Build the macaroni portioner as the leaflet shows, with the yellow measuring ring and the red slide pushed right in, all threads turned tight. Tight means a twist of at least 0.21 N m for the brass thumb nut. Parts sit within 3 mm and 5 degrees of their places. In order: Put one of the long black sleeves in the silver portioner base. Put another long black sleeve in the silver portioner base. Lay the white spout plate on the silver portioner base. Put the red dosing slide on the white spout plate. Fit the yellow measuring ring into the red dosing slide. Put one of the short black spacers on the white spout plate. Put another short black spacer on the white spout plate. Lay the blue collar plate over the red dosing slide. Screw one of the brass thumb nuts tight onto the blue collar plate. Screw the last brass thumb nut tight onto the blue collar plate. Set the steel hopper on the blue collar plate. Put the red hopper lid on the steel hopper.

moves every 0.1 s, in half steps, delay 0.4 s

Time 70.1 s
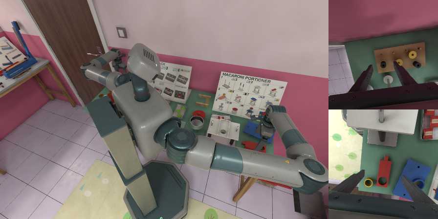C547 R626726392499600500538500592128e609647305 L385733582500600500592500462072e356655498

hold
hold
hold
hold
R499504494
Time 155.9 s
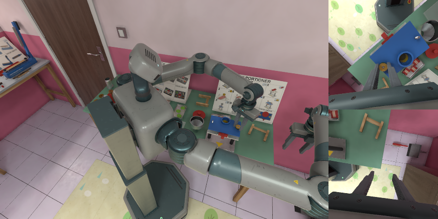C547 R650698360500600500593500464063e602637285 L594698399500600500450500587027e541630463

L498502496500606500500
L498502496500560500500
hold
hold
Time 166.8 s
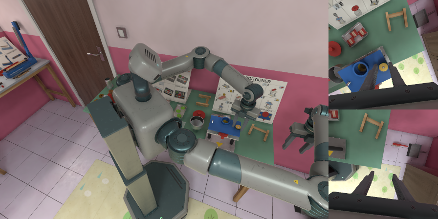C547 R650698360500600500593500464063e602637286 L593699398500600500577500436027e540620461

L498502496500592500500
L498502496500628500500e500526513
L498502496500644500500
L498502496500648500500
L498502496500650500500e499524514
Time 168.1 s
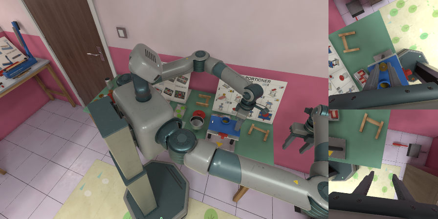C547 R650698360500600500593500464063e602637285 L593699399500600500431500427027e540627463

L498502496500620500500
L498502496500588500500
L498502496500562500500
L498502496500550500500
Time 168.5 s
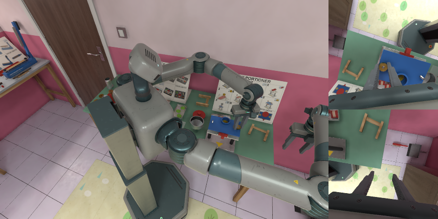C547 R650698360500600500593500464063e602638285 L594699399500600500401500513027e541629463

L498502496500546500500
L498502496500544500500
L498502496500544500500
L498500496500544500500e499504507
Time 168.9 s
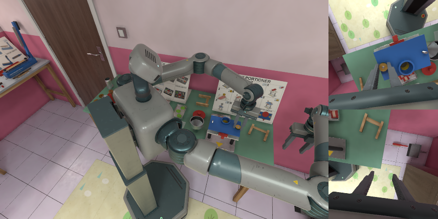C547 R650698360500600500593500464063e602638285 L594699399500600500419500559027e541630463

L498500496500544500500
L498500496500544500500
L498500496500544500500
L498500496500542500500
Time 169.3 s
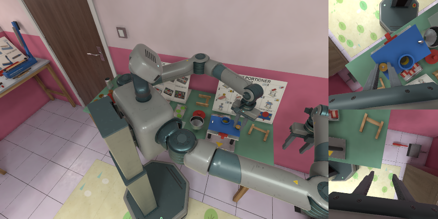C547 R650698360500600500593500464063e602638285 L594699399500600500434500575027e541631463

L498500496500536500500
L498500496500526500500
L498500496500520500500
L498502496500498500500
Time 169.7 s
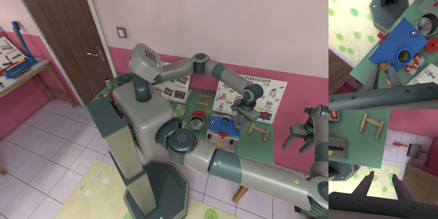C547 R650698360500600500593500464063e602637285 L594699399500600500454500589027e541631463

hold
hold
hold
hold
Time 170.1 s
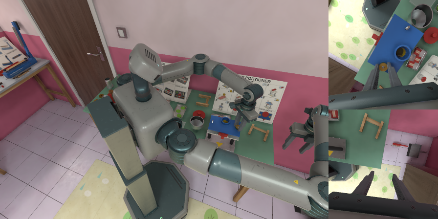C547 R650698360500600500593500464063e602637285 L594699399500600500470500595027e541632463

L498500496500506500500
L498500496500514500500
L498500496500522500500
L498500496500524500500
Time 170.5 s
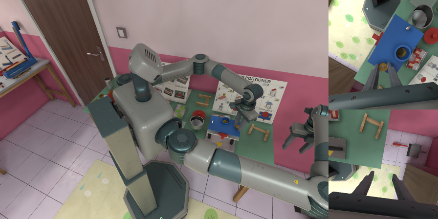C547 R650698360500600500593500464063e602637285 L594699399500600500467500594027e541632463

hold
hold
L498500496500506500500
hold
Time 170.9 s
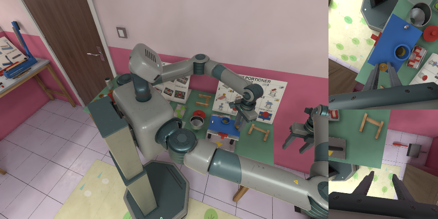C547 R650698360500600500593500464063e602637285 L594699399500600500473500596027e541632463

hold
hold
hold
hold
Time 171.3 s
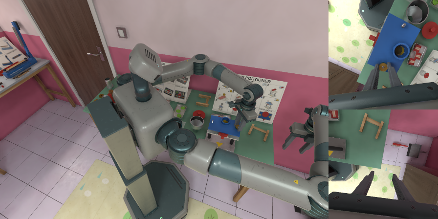C547 R650698360500600500593500464063e602637285 L594699399500600500478500598027e541632463

L496500497
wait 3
L496500497501508502500
L496500497501514502500
L496500497501516502500
L496500497501516502500
hold
hold
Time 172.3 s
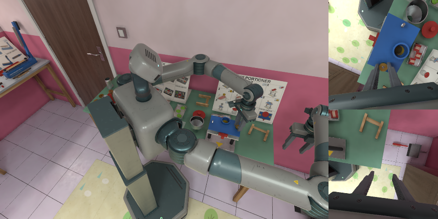C547 R650698360500600500593500464063e602637285 L594699399500600500480500598027e541632463

hold
hold
L496500497500504500516
hold
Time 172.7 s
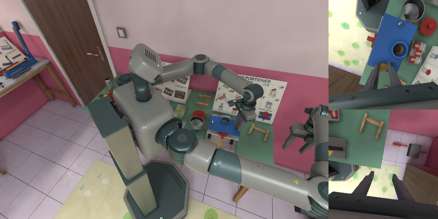C547 R650698360500600500593500464063e602637285 L594699399500600500486500599027e541632463

L496500497
hold
hold
hold
L499498498
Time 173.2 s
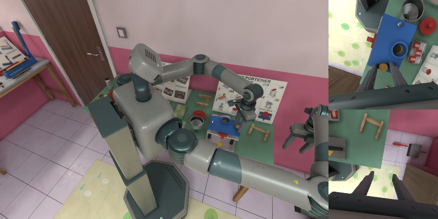C547 R650697360500600500593500464063e602637285 L593699399500600500488500599043e541632463

L497484499
L492468506502496499500
L475458534502488499500e480474551
L453458566500478500500e466472586
L431470600500468500500e447480623
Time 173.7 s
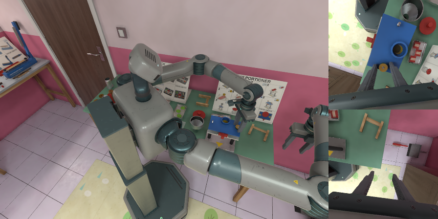C547 R650698360500600500593500464063e602637286 L593699399500600500488500599043e541632463

L413484621500462500500e430492646
L403494633501458502500e416498653
L399500638501456502500
L396502637501454502500
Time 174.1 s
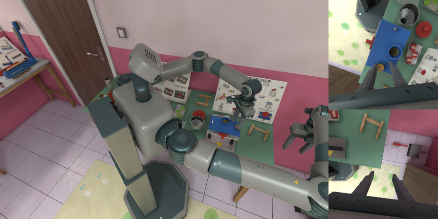C547 R650698360500600500593500464063e602637286 L590693403500600500483500599043e539628468

L394504638501452502500
R498502496 L391504637501452502500e374506635
L391504637499454503500
L390504633499454503500
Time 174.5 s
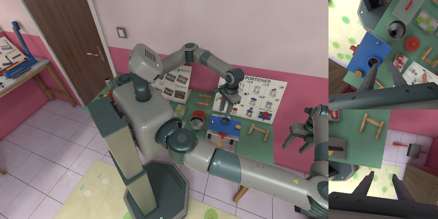C547 R650698361500600500593500464063e602638286 L576691424501600500462500592043e527626490

L387506632502454504500
L383506630502452504500
L381506626502452504500e329512591
L378506624501452502500
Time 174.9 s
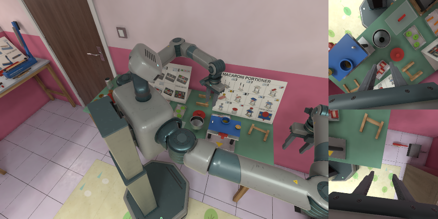C547 R649697360500600500593500464063e602637285 L559691446501600500439501580043e508626512

L376504620501454502500
L371506616501454502500
L369504612501454502500
L365506608501452502500
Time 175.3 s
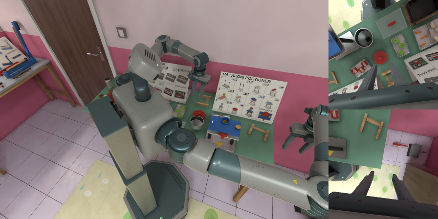C547 R649698360500600500593500464063e602637285 L539692470501600500419500559043e477627531

L362504603501452502500e299522509
L357504598501452502500e299522493
L356504595501454502500e296522479
L353504589501454502500
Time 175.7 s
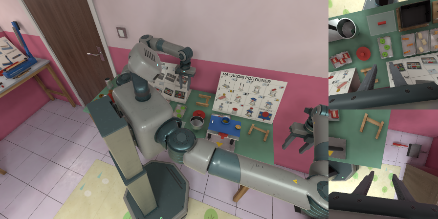C547 R649698360500600500593500464063e602637285 L518692489501600500407501536043e446630538

L351504586501454502500
L349504582501454502500
L349504582501454502500
L347504583501454502500
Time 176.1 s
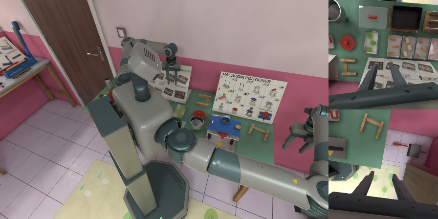C547 R649698360500600500593500464063e602637285 L496693505501600500401501511043e413633535

L349504587501454502500
L353504589501454502500e383524417
L356504596501452502500e405524424
L363504604503452501500e428522436
